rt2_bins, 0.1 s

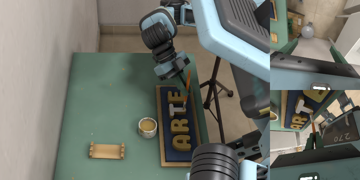R 320 -67 129, -51 52 -69, -72 -70 1, 9. L 394 477 330, 0 0 -100, 0 100 0, 110. Base. Camera 525 749 1016, -3 -68 -73, -100 2 2

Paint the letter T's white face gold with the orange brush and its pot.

0 130 129 128 128 128 128 255 128 128 128 128 128 128 0 128 128 128
